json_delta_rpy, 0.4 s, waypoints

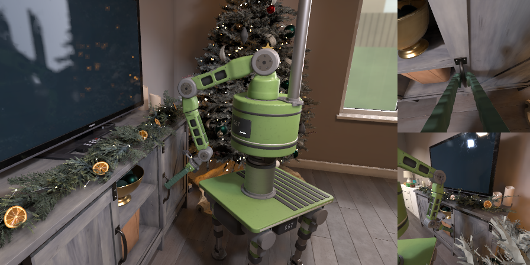R 421 -377 4, 50 -49 -71, -70 -71 -1, 15. Camera 1037 1026 838, -48 -82 -31, -87 50 2

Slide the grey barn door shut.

{"arm": {"position": {"x": -0.2, "y": -0.8, "z": 0.0}, "rotation": {"roll": -0.4, "pitch": -0.2, "yaw": -0.1}, "grip": 0.31}}
